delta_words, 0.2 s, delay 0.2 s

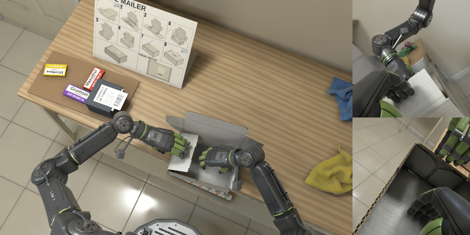R 136 1239 284, -2 100 -8, -95 1 32, 50, tips 15 14 124, 21 79 125, 4 79 126, -13 79 122, -27 82 109. L -15 1162 323, 40 91 -12, -86 42 30, 66, tips 15 -5 124, 21 -85 126, 4 -87 125, -12 -87 121, -28 -105 102. Base. Camera 2058, 0 93 37, 100 0 0

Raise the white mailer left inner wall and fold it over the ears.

R right 1 down 7 near 1 tipnear 1 tipright 1 open 6t500500500i500500500m499512502r500500500l500500500 L right 15 down 14 near 4 tipaway 0 close 14t500494500i500508500m500509500r500509500l500500500 B500500500
